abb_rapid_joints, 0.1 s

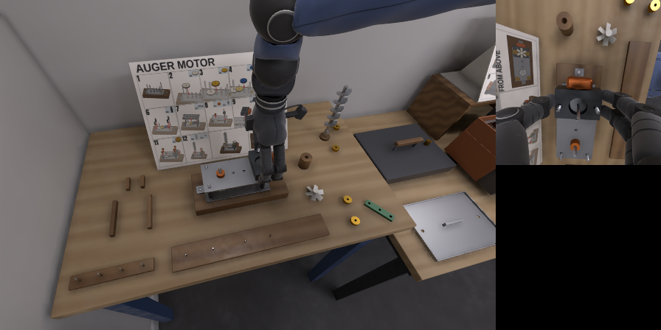R joints 107 28 -119 91 -69 14 -17, 841 -175 118, -1 -1 -100, -98 20 0, 74, tips 0 -49 176, 15 48 178, -15 48 178. Torso joints 749. Base. Camera 530 34 588, 53 -28 -80, -42 -91 4
MoveAbsJ [106.6,28.0,-119.4,91.2,-69.2,13.7,-16.8], vmax, fine, tool0;
g_MoveTo 73.7;
Set_thumb [0.0,-48.6,176.3];
Set_index [15.2,47.6,178.1];
Set_middle [-15.2,47.5,178.0];
Set_torso [749.0];
Set_base [0.0,0.0,0.0];

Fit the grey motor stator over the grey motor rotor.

MoveAbsJ [106.3,28.0,-119.4,91.3,-69.0,13.4,-16.7], vmax, fine, tool0;
g_MoveTo 58.7;
Set_thumb [0.0,-20.9,171.0];
Set_index [15.2,25.3,174.7];
Set_middle [-15.2,25.3,174.7];
